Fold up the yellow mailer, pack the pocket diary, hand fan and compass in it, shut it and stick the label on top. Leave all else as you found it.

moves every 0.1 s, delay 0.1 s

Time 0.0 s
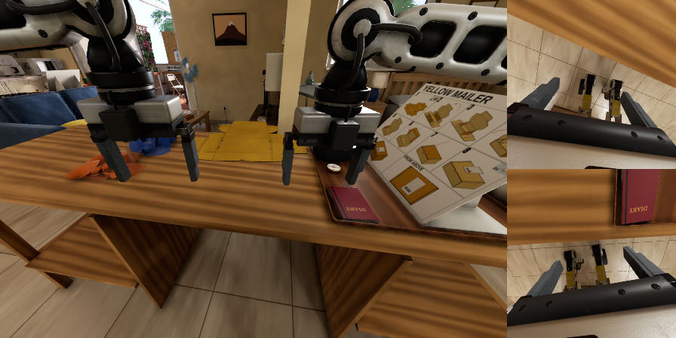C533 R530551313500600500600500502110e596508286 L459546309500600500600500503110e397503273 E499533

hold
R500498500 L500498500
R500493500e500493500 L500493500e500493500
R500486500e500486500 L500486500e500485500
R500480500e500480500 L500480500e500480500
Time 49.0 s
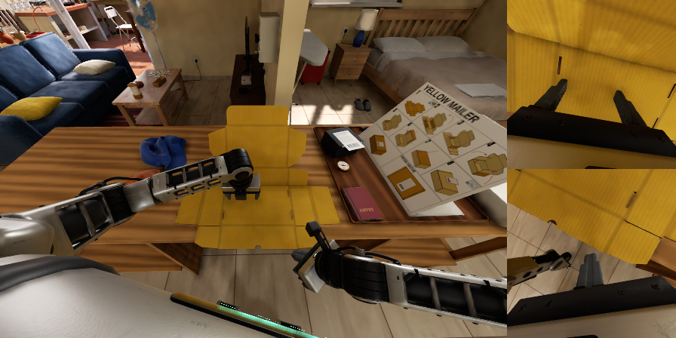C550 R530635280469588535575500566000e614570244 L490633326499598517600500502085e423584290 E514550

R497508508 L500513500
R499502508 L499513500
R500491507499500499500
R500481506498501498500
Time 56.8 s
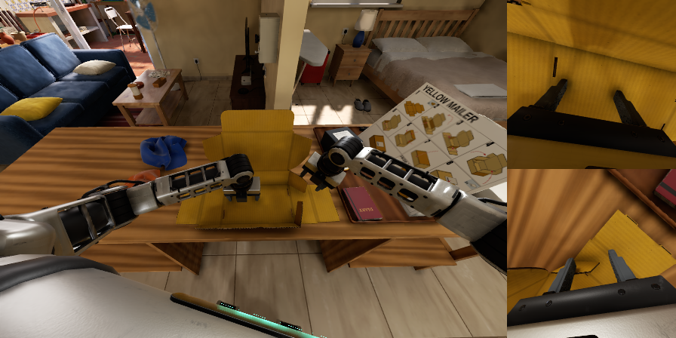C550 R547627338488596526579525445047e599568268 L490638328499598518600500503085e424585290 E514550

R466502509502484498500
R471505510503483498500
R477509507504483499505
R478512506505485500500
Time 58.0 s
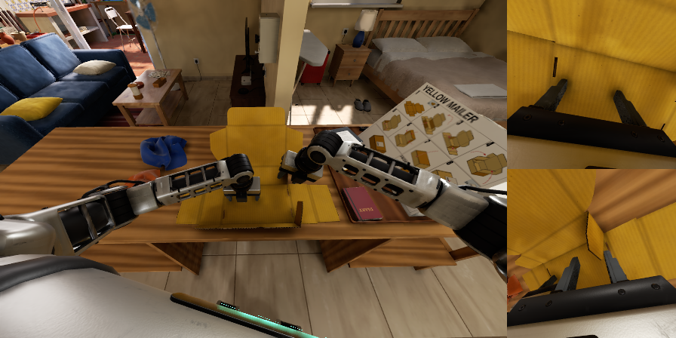C550 R527617335479593530594527482045e594565274 L490638328500598518600500503085e424585290 E514550

hold
hold
R500501501
hold
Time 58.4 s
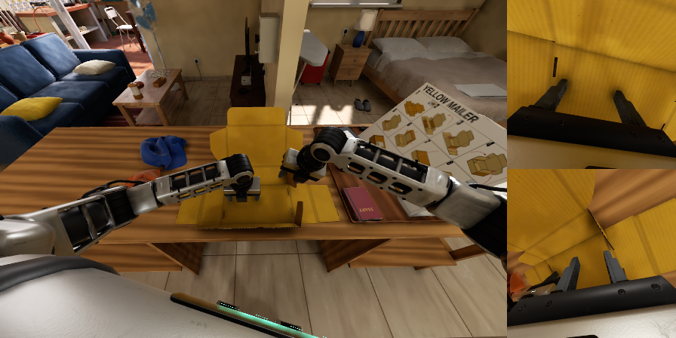C550 R528614334479593530594527482045e596564273 L490638328500598518600500503085e424585290 E514550

hold
L495496498
R498503500499499499509 L490479496498501500494
R489509491498495494500 L484461491496501499500
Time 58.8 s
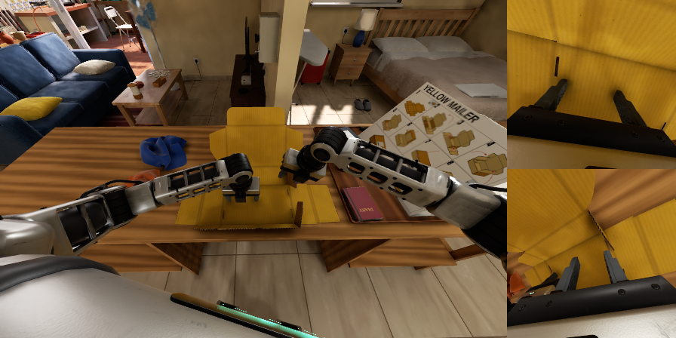C550 R528614333479593529594527482045e596564273 L489636326499599517600501503085e423585289 E514550

R479518483496490489519 L478453481492500500492
R478527483495489487500 L471458471490500500500e473483500
R482534487495489487507 L467467465489500500495e464476498
R487538491495490489500 L463479459489500500500e459476490
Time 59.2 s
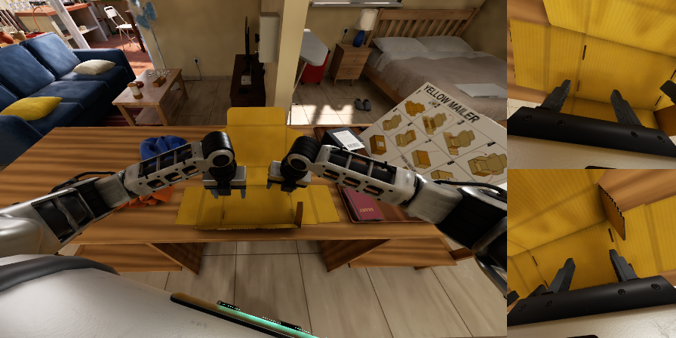C550 R521621328488597523599514492064e588565277 L480620319500600508600500502073e414579290 E514550

R491539494496491491500 L461489454489499500494e458480480
R496534497498495494500 L460499452489499501500e458480473
R498525499 L462507453489499501500
R500513500 L465519458491500500500
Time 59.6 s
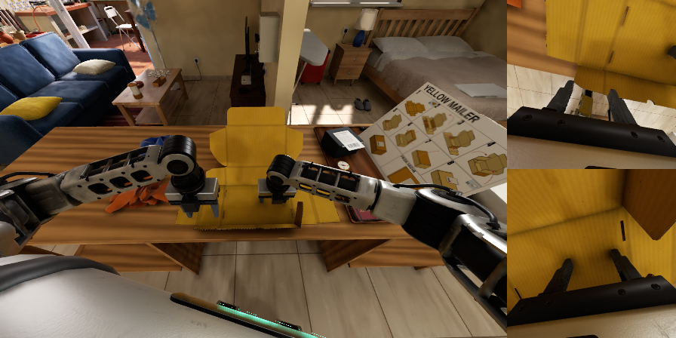C550 R517638325500599517600500504070e578570279 L463615298500600491600500503062e396570282 E514550

R501511500 L470530467493500500500
L482537483
R501511500500500500500 L494536501498500500497
L498519526500500500500
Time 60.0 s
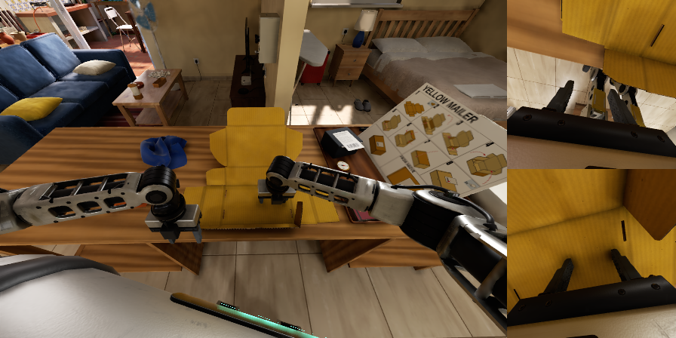C550 R517638326500598517600500504070e577570280 L453626286500599483600500504062e385563271 E514550

L499499547502500500500
L505491552507500500500
L513496545512499501500
L525495531516499501500
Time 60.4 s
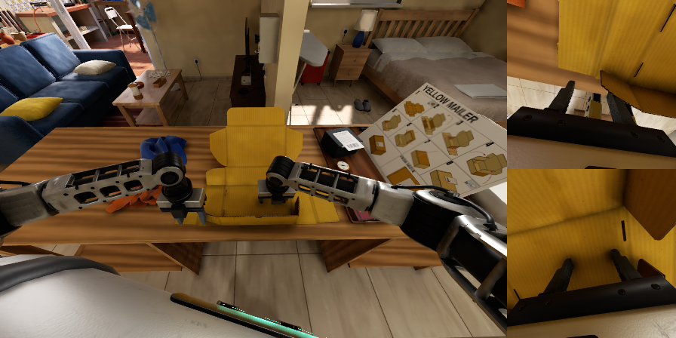C550 R517638326500598518600500504070e577570279 L453628303501599489600500503059e389566275 E514550

L533494518516500501500
L535497505511500500500
L533501495
L531507488501500500500
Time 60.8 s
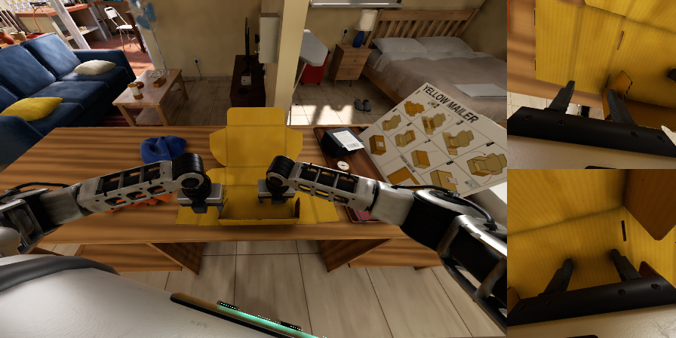C550 R517638326500598518600500504070e577570280 L466627309499600508600500504059e398574280 E514550

L528511487
L517509492
L505500499
L500477506
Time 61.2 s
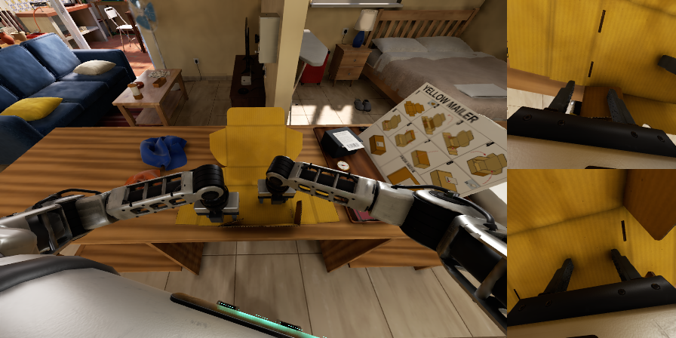C550 R517638326500598518600500504070e577570280 L476630305499600509600501504059e407582282 E514550

L496457513500498499505
L478463522502488497500
L459480531504477495503e462473489
L455494541505472493500
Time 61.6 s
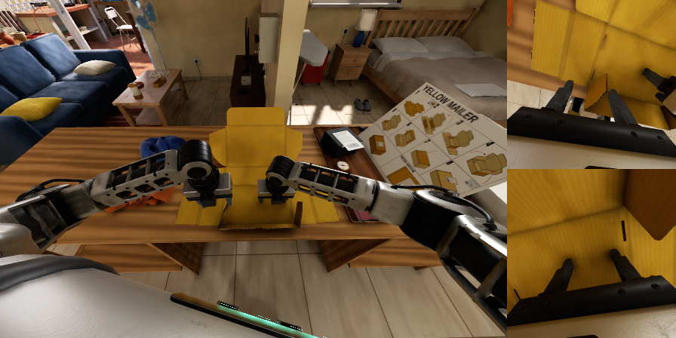C550 R516638326499598518600500504070e577570280 L469616312501599511599497516068e404577284 E514550

L463501547505474494500
L479503532503484496500
L493502513501494499500
hold
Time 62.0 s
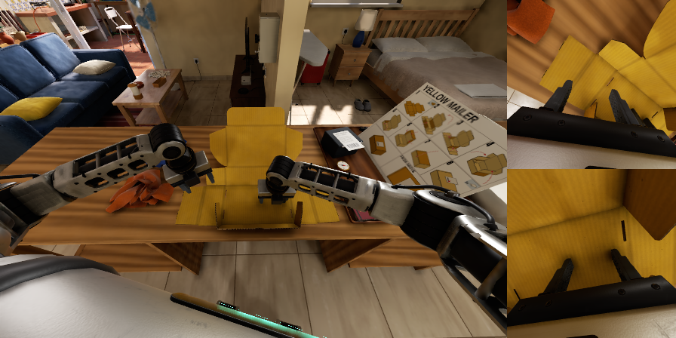C550 R517638326500598517600500504070e577570279 L457615326504598518589488543067e393569279 E514550

hold
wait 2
L500502501
hold
L501502501
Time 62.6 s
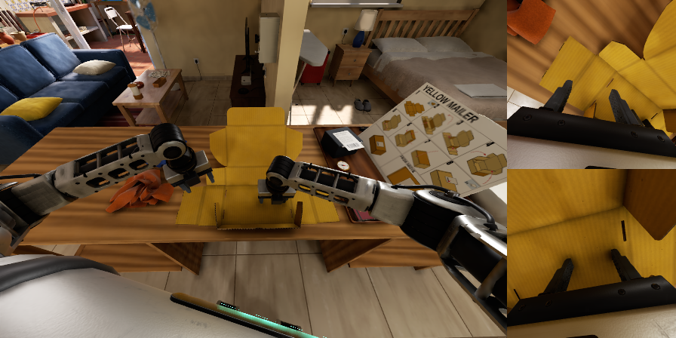C550 R517638326500598518600500504070e577570280 L457615326504598518589489544067e393569279 E514550

hold
L500501502
hold
L496505515501493498504
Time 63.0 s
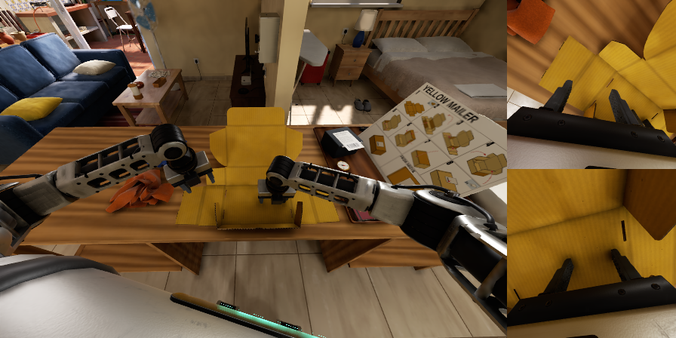C550 R517638326500598518600500504070e577570280 L457616326504598518589489544067e394569279 E514550

L488512538503482496500
L484521553504477495500
L484527557504479495500
L489532544503485496500
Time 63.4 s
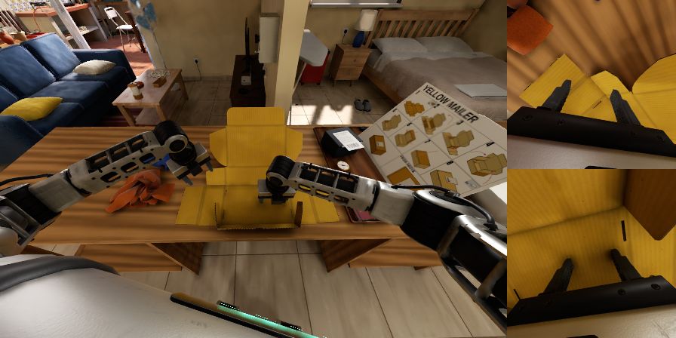C550 R517638326500598518600500504070e577570280 L452622342504597523575482564071e396572280 E514550

L496534524
L501523496501499500503
L502500469501500500500
L505486459501501500500e477489482
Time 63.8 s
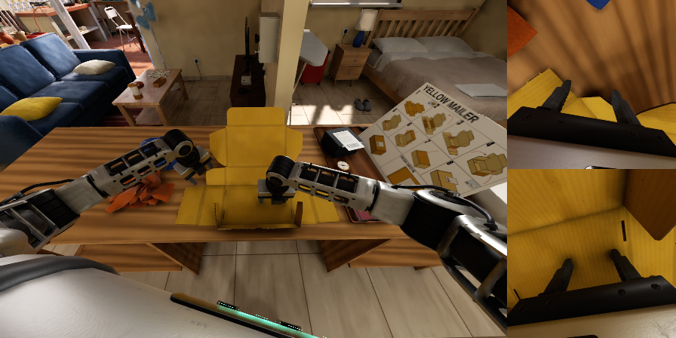C550 R517638326500598517600500504070e577570279 L450632348504596526567478571075e401577281 E514550

L512491461499505499500
L522496476499510498486
L530498492500514497500
L535500505501516499466
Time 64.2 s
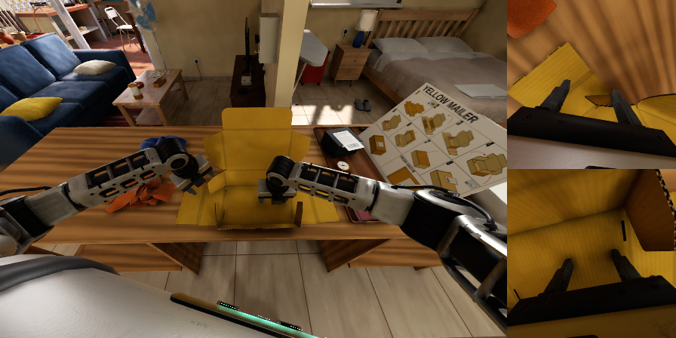C550 R517638326500598518600500504070e577570280 L456627335509596527573476564062e395574275 E514550

L534501513501516502500
L530504514502517503500
L524508511504518502500
L521512507505517500504
